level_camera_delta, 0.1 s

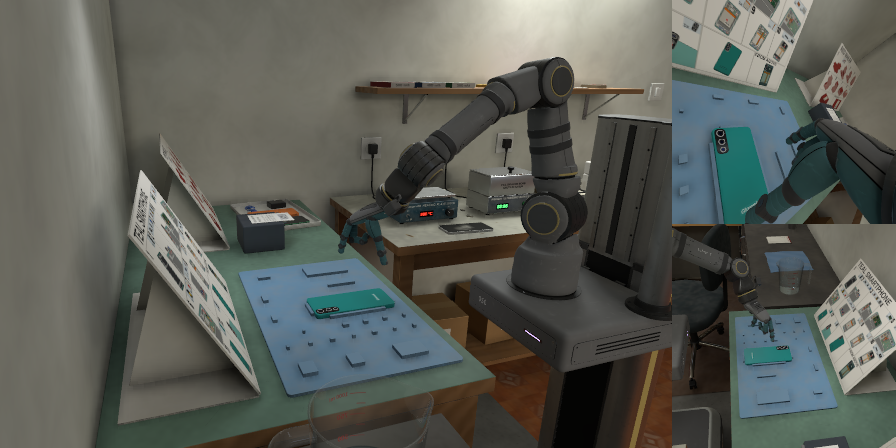R 55 336 882, -1 100 -1, -81 0 59, 61, tips 13 -11 103, 13 89 104, 5 37 62. Base. Camera 452, 0 30 95, 100 -1 0

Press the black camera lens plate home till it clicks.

R502498501500497500500t501500501i500499500m500500500 B500500500
